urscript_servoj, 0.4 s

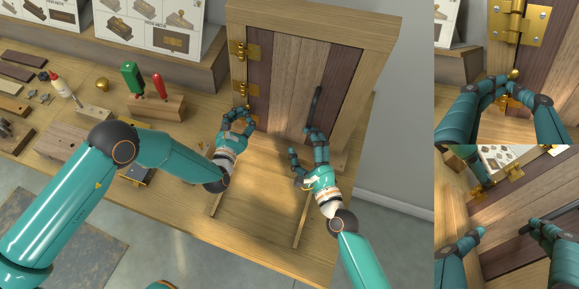R joints 44 52 -32 97 106 -2 -22, 645 -151 967, 78 63 2, 27 -36 89, 75, tips 0 -46 146, 12 45 146, -12 48 147. L joints 126 16 -139 87 -156 73 66, 691 30 959, 99 5 -11, 6 -100 7, 0, tips 0 6 144, 12 -7 146, -12 -8 146. Torso joints 446. Base. Camera 179 -178 1714, 44 27 -86, 38 -92 -10
servoj([0.7670, 0.9126, -0.5534, 1.6928, 1.8540, -0.0361, -0.3848]) # right
rq_move(104) # right
set_thumb([0.000, -0.046, 0.146]) # right
set_index([0.012, 0.045, 0.146]) # right
set_middle([-0.012, 0.048, 0.147]) # right
servoj([2.2012, 0.2740, -2.4313, 1.5251, -2.7229, 1.2700, 1.1451]) # left
rq_move(255) # left
set_thumb([0.000, 0.006, 0.144]) # left
set_index([0.012, -0.007, 0.146]) # left
set_middle([-0.012, -0.008, 0.146]) # left
set_torso([0.446])
set_base([0.000, 0.000, 0.0000])

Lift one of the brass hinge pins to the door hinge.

servoj([0.7789, 0.9129, -0.5636, 1.6740, 1.8654, -0.0476, -0.3704]) # right
rq_move(110) # right
set_index([0.012, 0.082, 0.139]) # right
set_middle([-0.012, 0.005, 0.137]) # right
servoj([2.2024, 0.2819, -2.4225, 1.5261, -2.7246, 1.2632, 1.1530]) # left
set_index([0.012, -0.006, 0.146]) # left
